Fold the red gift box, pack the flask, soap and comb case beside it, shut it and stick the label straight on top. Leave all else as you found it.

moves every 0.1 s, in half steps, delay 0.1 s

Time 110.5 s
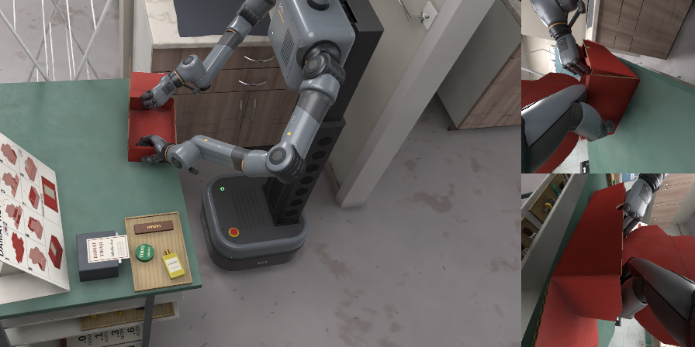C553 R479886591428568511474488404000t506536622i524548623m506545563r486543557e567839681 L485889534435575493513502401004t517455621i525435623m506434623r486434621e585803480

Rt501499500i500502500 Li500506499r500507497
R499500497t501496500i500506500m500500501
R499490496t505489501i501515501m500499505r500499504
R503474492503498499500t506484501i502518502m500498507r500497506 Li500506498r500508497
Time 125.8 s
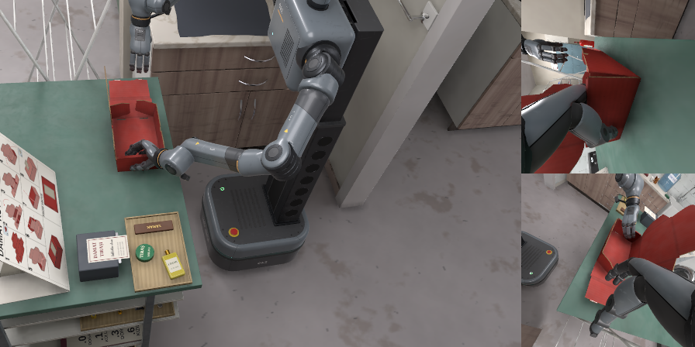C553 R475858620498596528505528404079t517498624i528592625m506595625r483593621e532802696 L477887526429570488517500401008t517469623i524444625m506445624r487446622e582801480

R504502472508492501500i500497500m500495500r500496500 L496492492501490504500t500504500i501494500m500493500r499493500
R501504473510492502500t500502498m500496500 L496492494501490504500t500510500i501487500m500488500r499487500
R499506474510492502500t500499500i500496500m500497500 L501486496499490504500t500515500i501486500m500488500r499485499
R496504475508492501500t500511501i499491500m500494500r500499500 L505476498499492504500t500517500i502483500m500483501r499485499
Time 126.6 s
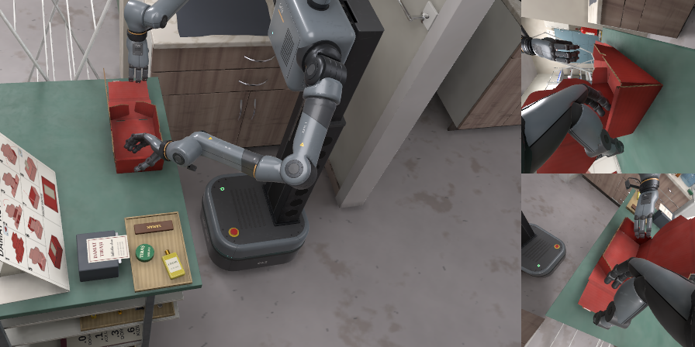C553 R473860609495592538514538409056t517512624i527584625m506585625r484587621e524804684 L480877524432570480529500404066t517496624i527413625m506414625r484415621e597815483

R475512480 L511456528512496468500t500503500m500493500
R476512483 L504468542514502467500
R485508488 L497482554514506467500
L493496561514508467500
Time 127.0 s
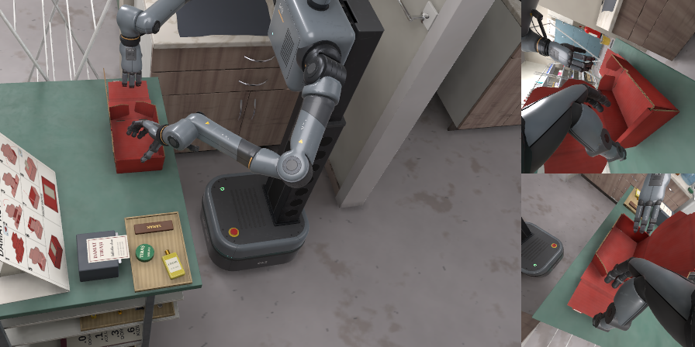C553 R468863605495592538514538409063t517507623i527586625m506587625r484587621e521805677 L482868533453587487530502405080t517502624i528405625m506405625r483406622e590808481

L488524568511508474500
L484548567507508481500
L487564546
L491568524501502496500
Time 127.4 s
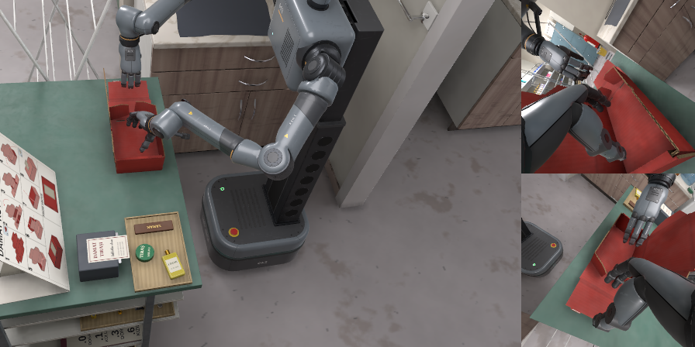C553 R468863605494593538514538408064t517507623i527586625m506587625r484587621e521806677 L480875545465594494526503403080t517502624i528405625m506405625r483406621e580811486

L497574509
L499568502
L500542500
L500514500
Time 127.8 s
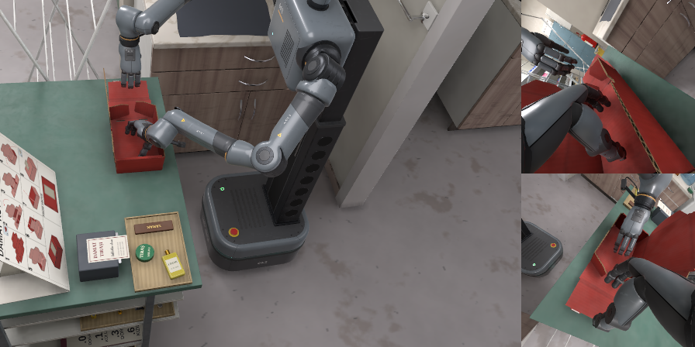C553 R468863605494593538514538408064t517507623i527586625m506587625r484587621e521806677 L479890547467594494525503403080t517502624i528405625m506405625r483406621e577817493

hold
hold
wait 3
R502498501
L500498500
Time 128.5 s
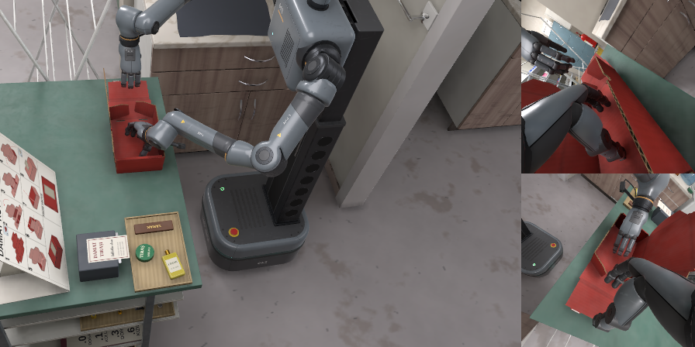C553 R468863605494593538514538408064t517507623i527586625m506587625r484587621e521805677 L479891547466594494526503403080t517502624i528405625m506405625r483406621e577818493

hold
hold
L500500500
L500504500
L500508500
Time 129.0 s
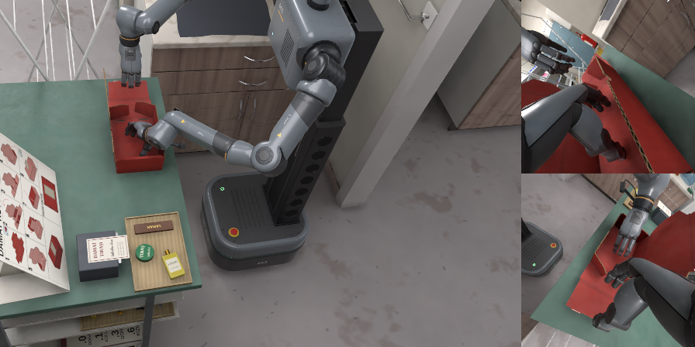C553 R468863605494593538514538408064t517507623i527586625m506587625r484587621e521805677 L479891547466594494526503403080t517502624i528405625m506405625r483406621e577818493

L500512500
L500514500
L502516501
L500520500
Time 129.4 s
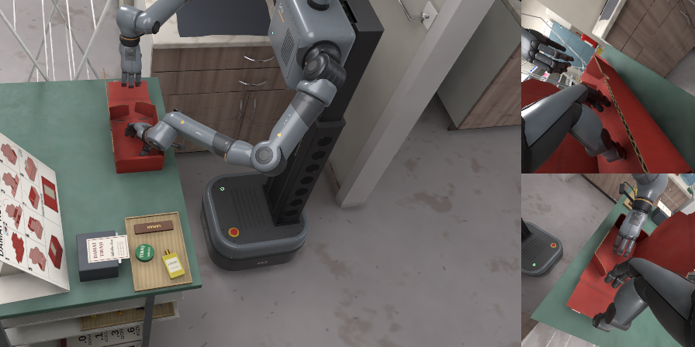C553 R469862605494593537514538408064t517507623i527586625m506587625r484587621e521805677 L479892547466594495526504403080t517502624i528406625m506405625r483406621e577818494

R496502499 L500522500i500499499
L501522498
Lt501498500
Lt501497500i500498500
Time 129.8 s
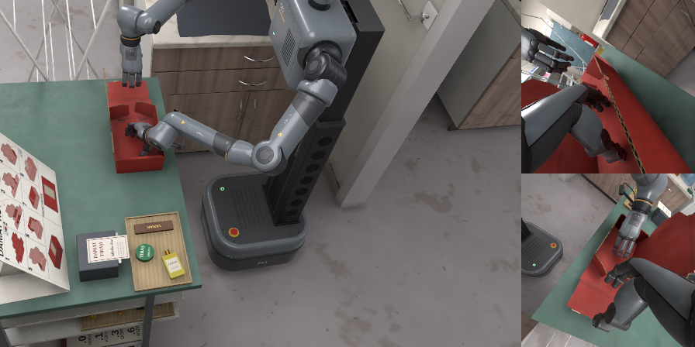C553 R469862605494593537514538408064t517507623i527586625m506587625r484587621e521805677 L479892548465594495526504403081t516503623i528406625m506405625r483406621e577819494

hold
R496518499 L501524498t501496501i500498500
R496546499 L501526498i500498500
R496568499
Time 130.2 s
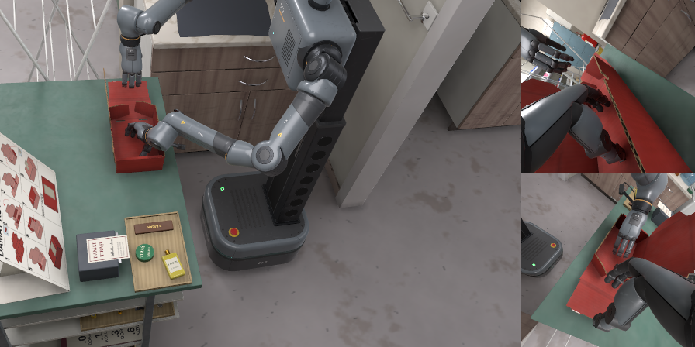C553 R469863605494593537513538408064t517506623i527586625m506587625r484587621e521806677 L479892548465594495526504403081t516503623i528406624m506405625r483406621e577819494

R494574498
R495562490 Lt502496501i500497500
R500540477 Lt502495501
R505522463
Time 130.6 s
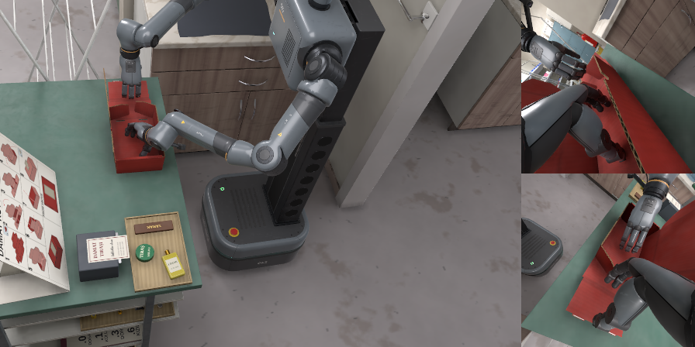C553 R469877605494593538514538408064t517506623i527586625m506587625r484587621e523811673 L479892548465594494526504404081t516503623i528406625m506405625r483406621e577819494

R506510455
R506506453
R507506451
R506506460i500501499 Li500497500
